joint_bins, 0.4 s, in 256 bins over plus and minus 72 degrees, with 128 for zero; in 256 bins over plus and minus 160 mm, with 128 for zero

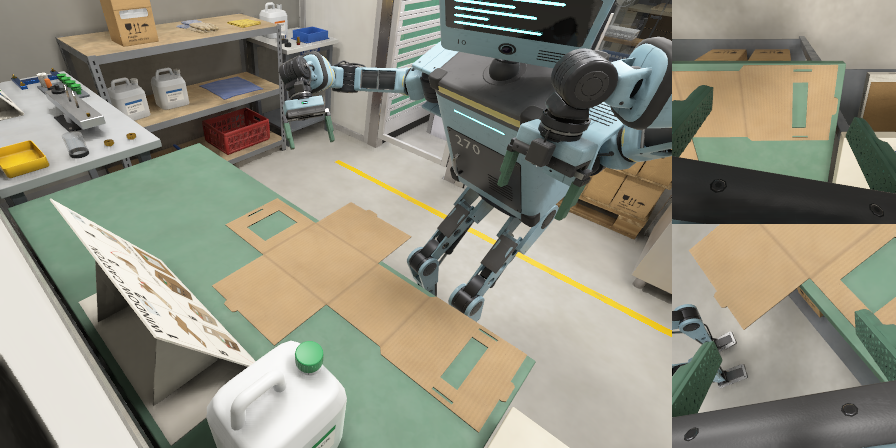R joints 91 66 -47 101 -66 81 -43, 508 -290 987, 10 66 -75, 97 -22 -6, 110. L joints 13 129 39 112 -49 90 -139, 403 312 1123, 0 0 -100, 0 100 0, 110. Torso joints 372. Base. Camera 1029 591 1503, -45 -64 -63, -84 55 4

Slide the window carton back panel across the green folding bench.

152 102 96 118 120 119 174 255 128 128 128 128 128 128 128 255 129 128 128 128
